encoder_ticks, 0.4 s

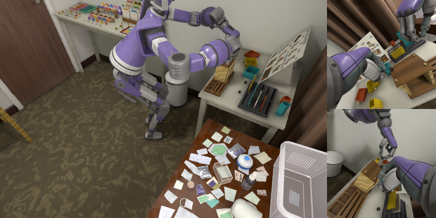R joints 130 76 -93 106 120 -54 -38, 503 -240 952, 9 16 -98, 49 85 18, 14, tips 15 33 124, 24 61 125, 6 62 125, -10 40 66. L joints 103 15 -60 102 43 -80 36, 566 -88 949, 17 -7 -98, -79 58 -18, 7, tips 15 -36 124, 24 -58 125, 6 -58 125, -10 -43 56. Torso joints 331. Base. Camera 108 -1185 1590, 0 68 -74, 100 -4 -3
3525,2912,995,3258,3412,1439,1617,14,15,33,124,24,61,125,6,62,125,-10,40,66,3216,2217,1362,3205,2532,1136,2459,7,15,-36,124,24,-58,125,6,-58,125,-10,-43,56,331,0,0,2048

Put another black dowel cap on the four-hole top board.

3526,2912,995,3259,3412,1439,1617,14,15,33,124,24,61,125,6,62,125,-10,40,66,3181,2221,1338,3270,2487,1102,2514,0,16,-49,120,22,-52,123,6,-51,122,-10,-43,56,331,0,0,2048
